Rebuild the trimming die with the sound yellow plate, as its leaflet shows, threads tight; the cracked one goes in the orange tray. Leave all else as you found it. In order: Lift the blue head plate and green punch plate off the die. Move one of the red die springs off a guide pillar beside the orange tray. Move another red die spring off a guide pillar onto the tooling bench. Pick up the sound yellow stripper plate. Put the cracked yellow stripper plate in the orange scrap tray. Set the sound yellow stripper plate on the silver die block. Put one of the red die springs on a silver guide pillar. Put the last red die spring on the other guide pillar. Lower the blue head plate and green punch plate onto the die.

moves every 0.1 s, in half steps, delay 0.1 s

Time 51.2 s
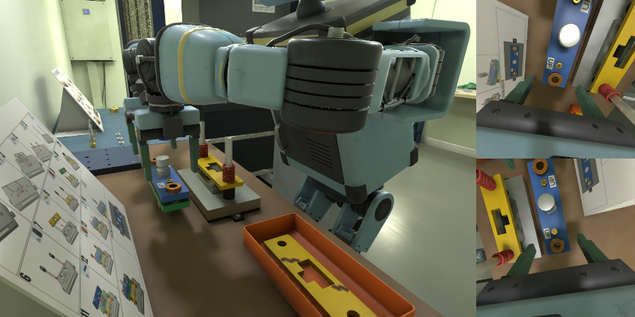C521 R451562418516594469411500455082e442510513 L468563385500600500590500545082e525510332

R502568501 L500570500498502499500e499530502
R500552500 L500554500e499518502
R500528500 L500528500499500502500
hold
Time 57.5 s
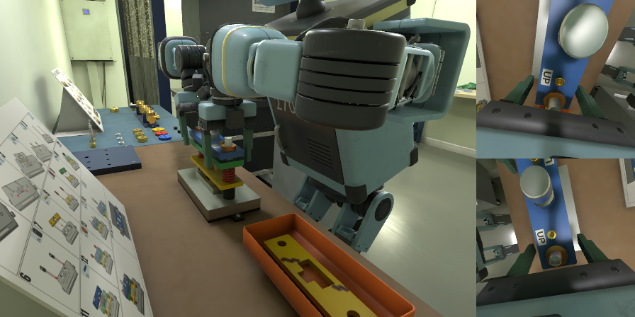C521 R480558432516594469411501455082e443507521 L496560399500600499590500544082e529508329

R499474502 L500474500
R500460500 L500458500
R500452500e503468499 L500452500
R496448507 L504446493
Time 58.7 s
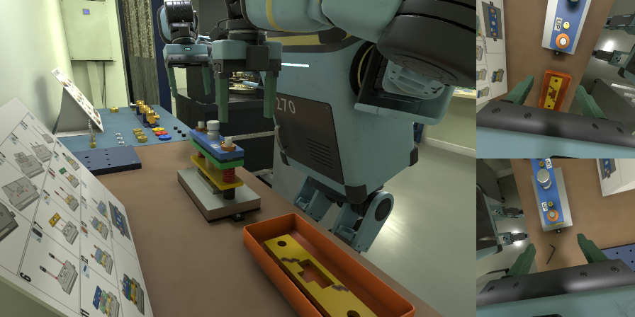C521 R470529451516594469411500455082e450497541 L505531380500600499590500544082e547495319

R494490512
hold
hold
hold
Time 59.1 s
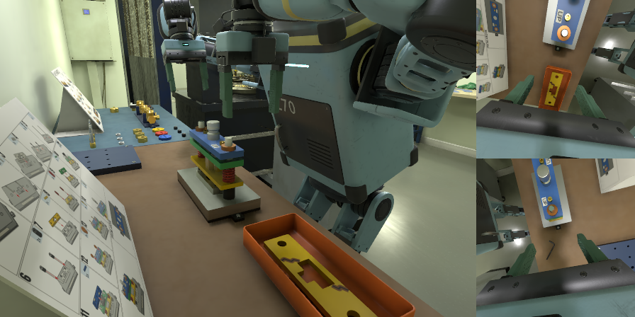C521 R469527453516594470411501455082e452497544 L507529377500600499590500544082e553491318

hold
hold
hold
hold
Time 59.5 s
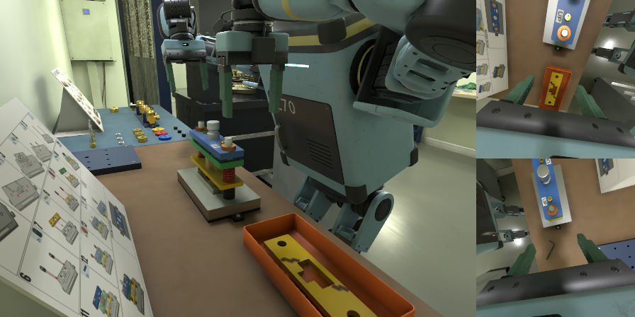C521 R469527453516594470411501455082e452497544 L507529377500600499590500544082e553491318

hold
hold
hold
hold
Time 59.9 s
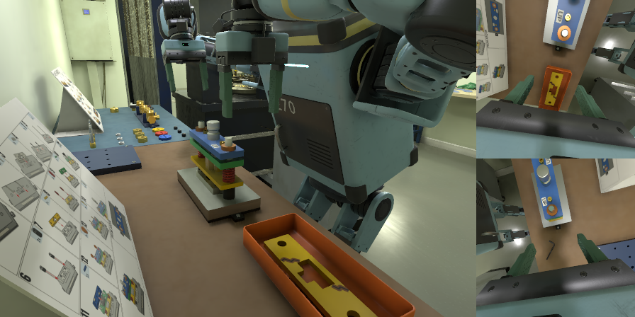C521 R469527453516594470411501455082e452497544 L507529377500600499590500544082e553491318

done
